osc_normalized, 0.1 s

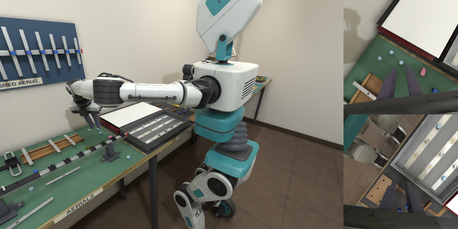R 299 -63 889, 1 1 -100, 87 49 1, 26. L 558 416 871, 24 -29 -93, -77 -64 0, 26. Base. Camera -232 754 1306, 56 -71 -42, -78 -63 3

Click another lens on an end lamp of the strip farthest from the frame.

[0.005, -0.144, 0.001, 0.000, 0.000, 0.000, 0.59, 0.000, 0.000, 0.000, 0.000, 0.000, 0.000, 0.60, 0.000, 0.000, 0.000]
